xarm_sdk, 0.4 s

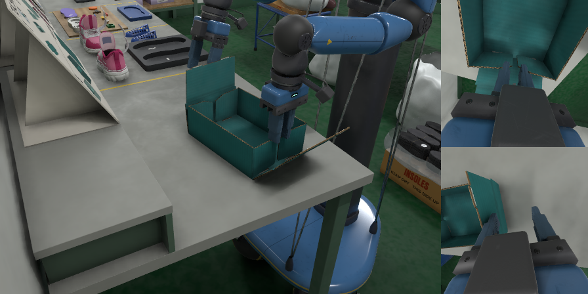R 415 -116 142, 34 7 -94, 9 -99 -5, 65. L 398 177 86, 1 -4 -100, -100 -8 0, 21. Base. Camera 931 723 558, -47 -68 -56, -83 56 0
right.set_servo_cartesian([414.8, -116.5, 142.1, -177.2, -20.3, 4.2])
right.set_gripper_position(588)
left.set_servo_cartesian([397.7, 176.6, 85.6, -179.9, -2.2, -85.6])
left.set_gripper_position(187)
base.move(0.0, 0.0, 0.0)

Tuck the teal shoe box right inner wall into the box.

right.set_servo_cartesian([411.5, -68.8, 129.3, -180.1, -16.6, 4.1])
right.set_gripper_position(589)
left.set_servo_cartesian([397.6, 177.2, 78.3, -180.2, -2.1, -85.5])
left.set_gripper_position(208)
